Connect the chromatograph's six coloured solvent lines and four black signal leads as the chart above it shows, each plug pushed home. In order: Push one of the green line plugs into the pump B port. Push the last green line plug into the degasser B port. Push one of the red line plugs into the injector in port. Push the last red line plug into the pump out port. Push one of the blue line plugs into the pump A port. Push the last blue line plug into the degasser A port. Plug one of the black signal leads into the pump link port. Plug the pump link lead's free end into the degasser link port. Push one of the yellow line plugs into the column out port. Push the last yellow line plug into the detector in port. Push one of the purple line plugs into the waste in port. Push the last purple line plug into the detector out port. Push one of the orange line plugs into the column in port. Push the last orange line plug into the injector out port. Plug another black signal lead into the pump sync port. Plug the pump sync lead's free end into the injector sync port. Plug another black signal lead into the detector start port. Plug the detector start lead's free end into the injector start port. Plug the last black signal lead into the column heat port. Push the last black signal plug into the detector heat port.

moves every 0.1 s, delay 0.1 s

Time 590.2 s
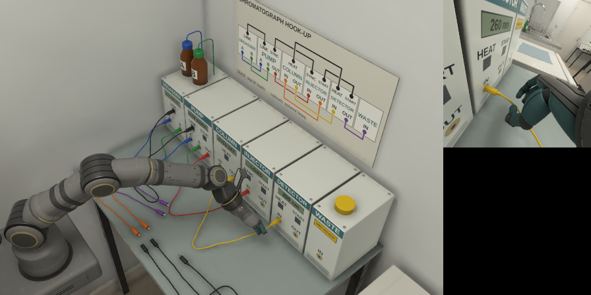C543 R522771459535591523547504412010t515524591i515555592m506537562e424694442

R432497521503525507500
R433499527503523506500
R435500532502522505500
R437500536501520504500
R439501539501519503500
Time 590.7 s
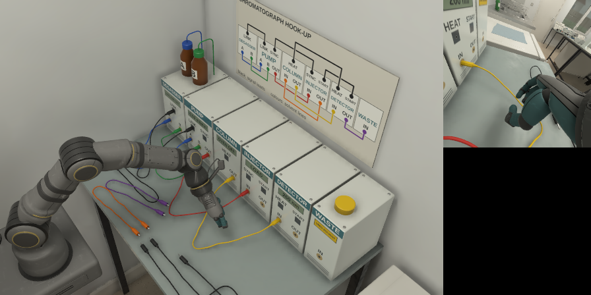C543 R496770466534592517518511402010t515524591i515555592m506537562e415687447

R439502540500518502500
R440503540500518501500
R440505540499517501500
R440506541498517500500
R440508541497516500500
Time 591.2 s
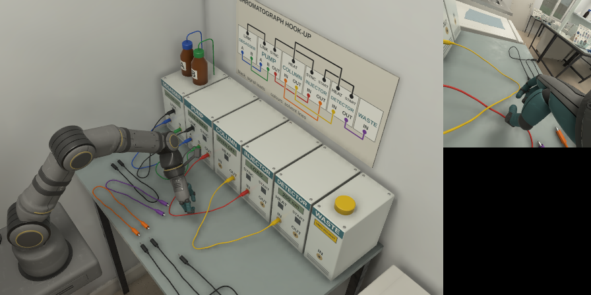C543 R473771481536593509495512401010t515524591i515555592m506537562e410685454

R441511541495516499500
R443515540494517499500
R451520534492520498500
R460524528492524497500
R471525520491526496500
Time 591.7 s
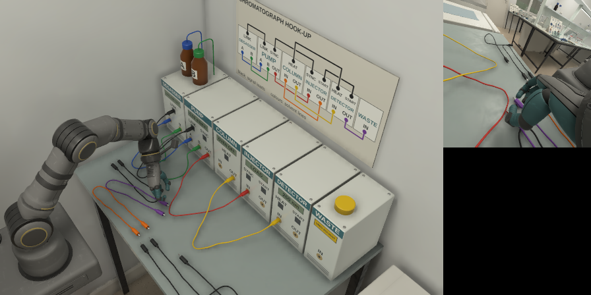C543 R451776495539592494472505404010t515524591i515555592m506537562e411692466

R480523515492525495500
R488519509494519495500
R493514505497513497500
hold
hold
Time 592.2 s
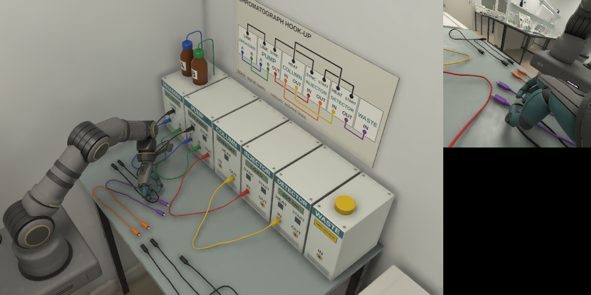C543 R445784499539589475447500415010t515524591i515555592m506537562e413701474

hold
hold
R503502497500500500500
R507504495
R510507493
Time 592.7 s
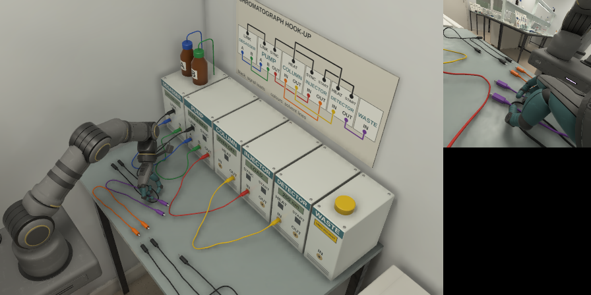C543 R445785499539588475446500416010t515524591i515555592m506537562e414702474

R512508492500501499500
R512510492
R511510492
R508509494
R506506496
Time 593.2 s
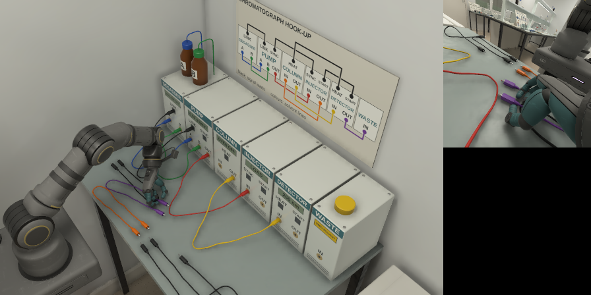C543 R449789496540588474445500417010t515524591i515555592m506537562e416704474

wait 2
R501501499
hold
Ri500501500
hold
Rt500503500i500498500
Rt500505500i500496500
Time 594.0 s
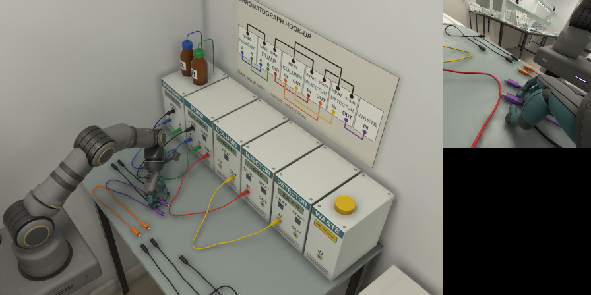C543 R450789496540588474445500416009t515524590i515555591m506537562e416704474

hold
Ri501495500
Ri501496500
Rt500498500i500499500
Rt500501498i500498498m500500498
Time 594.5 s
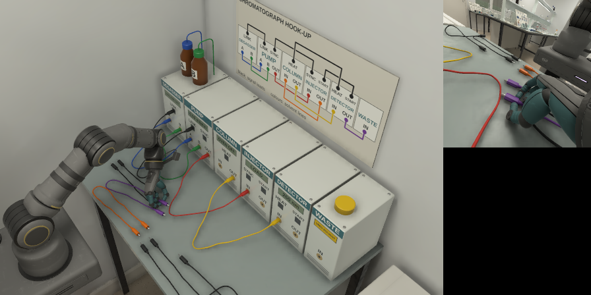C543 R450789495540588474445500416003t515528590i515550592m506537562e416704474

Rt500504497i500495497m500500497
Rt500504498i500496498
R500496500t500503500i500497500m500500497
R500492500t500502500i500498500m500500497
R501486500
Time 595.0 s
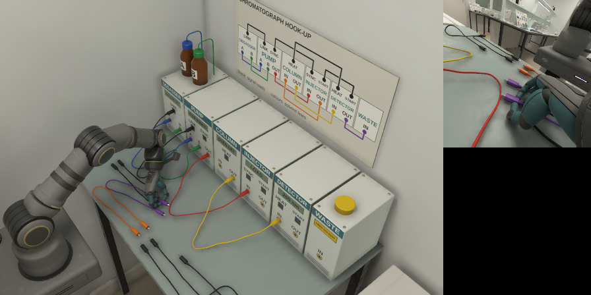C543 R450789495540588474445500416003t515528590i515550591m506537558e416704474

R501482499t500503499i500497499m500500498
R501478499m500500498
R500478499
R500483499
hold
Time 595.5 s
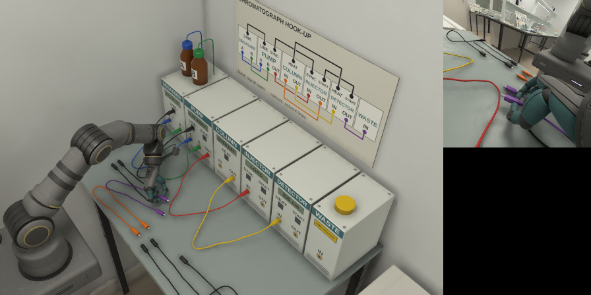C543 R450782495540588474445500416003t515528590i515550592m506537555e415700472

hold
hold
hold
R500498500501495500500t501504499i501496498
R500496499501489500500t501506498i501494497
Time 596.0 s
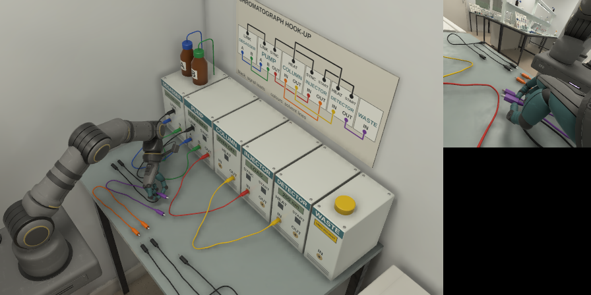C543 R450781495540588475446500416003t515528590i515550592m506537555e414699471

R501493498502480500500m500501499
R501491497503473499500i501494497m500501498
R502488496503468499500
R503486495503466498500
R504485493503466498500
